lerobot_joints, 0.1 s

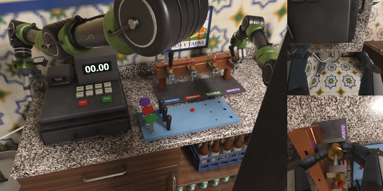R joints 15 27 78 9 -66 167, 682 -360 1078, 0 0 -100, -100 4 0, 25, tips 0 -21 128, 12 21 130, -12 22 130. L joints 35 63 24 -29 -116 -48, 580 627 1150, 0 0 -100, -99 12 0, 126, tips 0 75 145, 12 -74 147, -12 -74 147. Torso joints 825. Base. Camera -289 327 1687, 79 -15 -60, -21 -98 -4
{"right_j1.pos": 14.6, "right_j2.pos": 27.0, "right_j3.pos": 78.1, "right_j4.pos": 8.8, "right_j5.pos": -65.7, "right_j6.pos": 167.3, "right_grip.pos": 20, "right_thumb_x.pos": 0.0, "right_thumb_y.pos": -21.4, "right_thumb_z.pos": 128.1, "right_index_x.pos": 11.5, "right_index_y.pos": 20.7, "right_index_z.pos": 130.1, "right_middle_x.pos": -11.5, "right_middle_y.pos": 21.6, "right_middle_z.pos": 130.3, "left_j1.pos": 35.0, "left_j2.pos": 63.0, "left_j3.pos": 24.0, "left_j4.pos": -28.5, "left_j5.pos": -115.9, "left_j6.pos": -48.0, "left_grip.pos": 100, "left_thumb_x.pos": 0.0, "left_thumb_y.pos": 75.2, "left_thumb_z.pos": 145.4, "left_index_x.pos": 11.5, "left_index_y.pos": -74.1, "left_index_z.pos": 146.5, "left_middle_x.pos": -11.5, "left_middle_y.pos": -74.1, "left_middle_z.pos": 146.5, "t1.pos": 824.6, "forward.pos": 0.0, "left.pos": 0.0, "turn_left.pos": 0.0}

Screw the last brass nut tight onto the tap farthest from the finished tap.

{"right_j1.pos": 14.8, "right_j2.pos": 27.3, "right_j3.pos": 77.8, "right_j4.pos": 10.5, "right_j5.pos": -66.3, "right_j6.pos": 164.3, "right_grip.pos": 19, "right_thumb_x.pos": 0.0, "right_thumb_y.pos": -22.5, "right_thumb_z.pos": 127.6, "right_index_x.pos": 11.5, "right_index_y.pos": 20.7, "right_index_z.pos": 130.2, "right_middle_x.pos": -11.5, "right_middle_y.pos": 21.6, "right_middle_z.pos": 130.3, "left_j1.pos": 35.1, "left_j2.pos": 63.2, "left_j3.pos": 23.7, "left_j4.pos": -28.5, "left_j5.pos": -115.7, "left_j6.pos": -47.9, "left_grip.pos": 100, "left_thumb_x.pos": 0.0, "left_thumb_y.pos": 75.2, "left_thumb_z.pos": 145.4, "left_index_x.pos": 11.5, "left_index_y.pos": -74.1, "left_index_z.pos": 146.5, "left_middle_x.pos": -11.5, "left_middle_y.pos": -74.1, "left_middle_z.pos": 146.5, "t1.pos": 824.7, "forward.pos": 0.1, "left.pos": 0.0, "turn_left.pos": 0.0}
